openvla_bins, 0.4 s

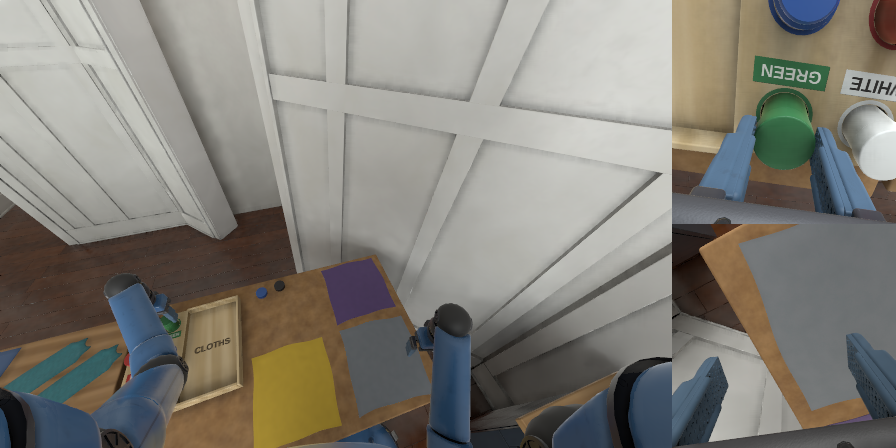R 275 384 685, 0 71 71, -100 2 -3, 94. L -598 336 787, 0 71 70, -96 20 -20, 44. Base. Camera 875, 0 -71 -70

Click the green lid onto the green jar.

128 128 128 128 128 128 255 129 132 132 128 128 128 92 128 128 128
